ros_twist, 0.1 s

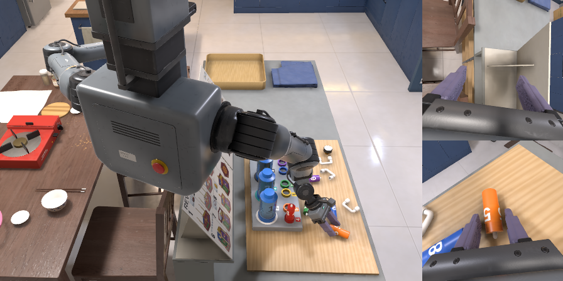R 400 -485 33, -8 -70 -71, -99 11 1, 46. L 609 327 389, 52 -22 -83, 19 -91 36, 94. Base. Camera -638 -470 1304, 68 34 -65, 43 -90 -2

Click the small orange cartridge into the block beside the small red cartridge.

right_twist: {linear: {x: 0.001, y: -0.003, z: -0.004}, angular: {x: 0.00, y: 0.00, z: 0.00}}
right_gripper: {position: 0.006}
left_twist: {linear: {x: 0.000, y: 0.000, z: 0.000}, angular: {x: 0.00, y: 0.00, z: 0.00}}
left_gripper: {position: 0.094}
cmd_vel: {linear: {x: 0.000, y: 0.000}, angular: {z: 0.00}}
